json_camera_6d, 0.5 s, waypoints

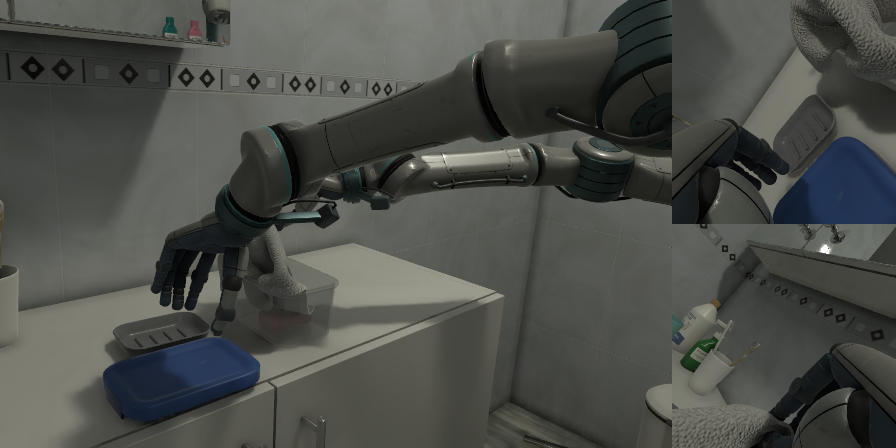R -113 -3 837, -68 72 14, -73 -65 -22, 0, tips 16 39 122, 23 53 121, 3 50 124, -12 48 120, -28 96 101. L -160 104 655, -24 97 7, 65 22 -73, 65, tips 15 -7 122, 21 -88 123, 4 -88 123, -13 -89 119, -28 -89 104. Camera 1167, 6 -97 -24
{"right": {"position": [-0.113, -0.003, 0.837], "rotation": [0.069, 0.249, -0.966, -0.728, -0.649, -0.220], "gripper": 0.000, "thumb": [0.016, 0.039, 0.122], "index": [0.023, 0.053, 0.121], "middle": [0.003, 0.050, 0.124], "ring": [-0.012, 0.048, 0.120], "little": [-0.028, 0.096, 0.101]}, "left": {"position": [-0.160, 0.104, 0.655], "rotation": [0.722, 0.129, 0.680, 0.648, 0.220, -0.729], "gripper": 0.065, "thumb": [0.015, -0.007, 0.122], "index": [0.021, -0.088, 0.123], "middle": [0.004, -0.088, 0.123], "ring": [-0.013, -0.089, 0.119], "little": [-0.028, -0.089, 0.104]}}

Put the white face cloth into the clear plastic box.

{"right": {"position": [-0.088, 0.011, 0.895], "rotation": [-0.025, 0.253, -0.967, -0.887, -0.452, -0.096], "gripper": 0.000, "thumb": [0.020, 0.068, 0.106], "index": [0.019, 0.035, 0.112], "middle": [0.006, 0.039, 0.118], "ring": [-0.012, 0.048, 0.120], "little": [-0.028, 0.094, 0.103]}, "left": {"position": [-0.160, 0.104, 0.655], "rotation": [0.722, 0.129, 0.680, 0.648, 0.219, -0.729], "gripper": 0.066, "thumb": [0.015, -0.007, 0.122], "index": [0.021, -0.088, 0.123], "middle": [0.004, -0.088, 0.123], "ring": [-0.013, -0.090, 0.119], "little": [-0.028, -0.089, 0.104]}}
